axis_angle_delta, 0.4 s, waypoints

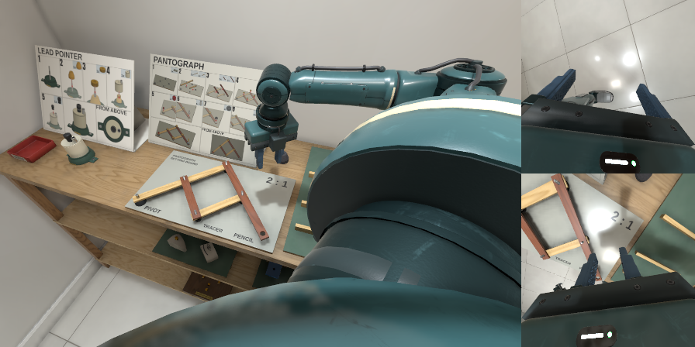R 369 -415 996, 7 -4 -100, -44 -90 0, 40. L 200 254 547, -31 47 -82, 92 -6 -38, 110. Base. Head -48 46. Camera 82 -60 1427, 46 -52 -72, -75 -66 0

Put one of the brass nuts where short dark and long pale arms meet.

right position: -12.5 -8.5 2.2; rotation: -0.32 -0.81 -0.48 4.9
left position: 0.0 0.0 0.0
base: 0.0 0.0 0.0
